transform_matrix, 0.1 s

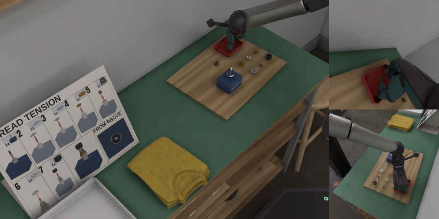R 682 -154 23, 0 0 -100, 58 -81 0, 16, tips 17 25 107, 17 69 108, 7 44 73, -10 42 63, -22 40 57. Base. Camera -57 991 1186, 45 -46 -76, -72 -69 0
matrix: 0.815 0.580 0.000 0.682 0.580 -0.815 0.002 -0.154 0.001 -0.001 -1.000 0.023; gripper: 0.016; thumb: 0.017 0.025 0.107; index: 0.017 0.069 0.108; middle: 0.007 0.044 0.073; ring: -0.010 0.042 0.063; little: -0.022 0.040 0.057
base: 0.000 0.000 0.000

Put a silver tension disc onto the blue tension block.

matrix: 0.814 0.581 -0.001 0.673 0.581 -0.814 0.003 -0.151 0.001 -0.003 -1.000 0.040; gripper: 0.015; thumb: 0.017 0.026 0.107; index: 0.017 0.068 0.108; middle: 0.007 0.044 0.074; ring: -0.010 0.042 0.064; little: -0.021 0.040 0.058
